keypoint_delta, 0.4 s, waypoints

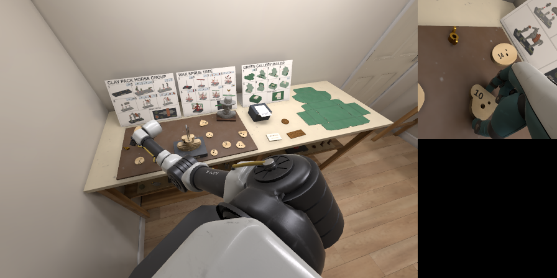R -354 668 516, 0 100 0, -75 0 66, 32, tips 15 15 124, 15 79 125, 6 44 74, -10 40 66, -21 39 60. Base. Head -45 50. Camera 694, 0 77 64, 100 0 0

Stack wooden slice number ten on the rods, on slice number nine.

R501484501489500510516501487t501513498i502487498m500500495r500500495l502500495 B500500500 E500500
